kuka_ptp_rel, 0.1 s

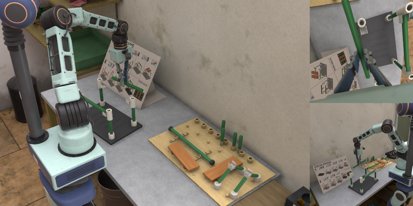R joints -78 35 -55 99 29 63 96, 419 286 1070, 1 -5 -100, -99 -15 0, 15. Torso joints 425. Base. Camera -367 -1116 2012, 47 68 -56, 82 -57 -1

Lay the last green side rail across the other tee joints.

PTP_REL {A1 -1.34, A2 0.47, A3 0.61, A4 -0.41, A5 0.25, A6 -0.04, A7 1.70}
GRIP(0.3)
